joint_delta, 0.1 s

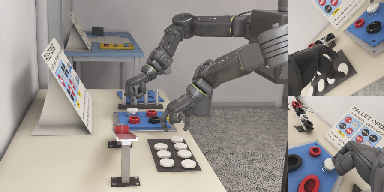R joints 89 38 -110 104 33 -38 84, 575 -52 65, 15 24 -96, 93 30 22, 0, tips 17 37 67, 14 40 105, 5 37 62, -8 34 56, -19 32 50. L joints 101 55 -125 130 36 -62 94, 461 187 52, 1 -1 -100, -100 0 -1, 49, tips 12 -9 104, 20 -70 106, 5 -70 105, -8 -33 55, -18 -33 50. Torso joints 721. Camera 705 1355 476, -12 -96 -26, -99 11 3

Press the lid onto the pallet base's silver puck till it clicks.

R489494500491483503510500t500500500i500500500m500500500r500500500l500500501 L474519513500485499485500t500500500i500500500m500500500r500500499l500500499 T505
